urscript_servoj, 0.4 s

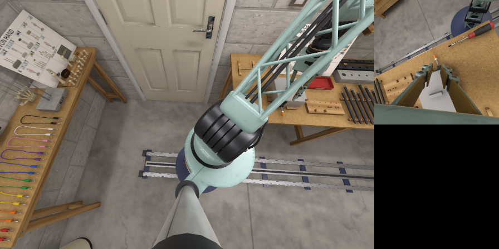R joints 93 39 126 -41 27 27, -95 -569 965, -29 11 -95, 95 17 -27, 28. Torso joints 224. Base. Head -45 69. Camera 20 170 1627, 26 -26 -93, -71 -71 0
servoj([1.6152, 0.6793, 2.2036, -0.7174, 0.4665, 0.4766])
rq_move(214)
set_torso([0.224])
set_base([0.000, 0.000, 0.0000])
set_head([-0.7869, 1.1987])

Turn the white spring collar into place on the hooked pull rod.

servoj([1.6259, 0.7177, 2.2996, -1.1793, 0.3941, 0.4999])
set_base([0.000, 0.000, 0.0001])
